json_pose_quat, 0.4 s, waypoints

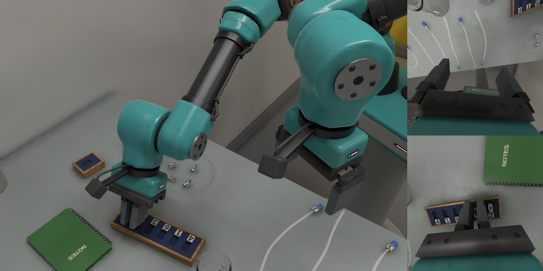R 862 -1 59, 36 21 -91, 51 -86 0, 11. L 658 221 260, 0 0 -100, 0 -100 0, 94. Camera 974 453 664, -39 -64 -66, -85 52 -1
{"right": {"position": [0.862, -0.001, 0.059], "rotation": [0.055, -0.942, -0.257, -0.207], "gripper": 0.011}, "left": {"position": [0.658, 0.221, 0.260], "rotation": [0.000, 1.000, 0.000, 0.001], "gripper": 0.094}}

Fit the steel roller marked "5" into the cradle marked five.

{"right": {"position": [0.864, -0.005, 0.049], "rotation": [0.054, -0.943, -0.256, -0.206], "gripper": 0.000}, "left": {"position": [0.658, 0.220, 0.260]}}
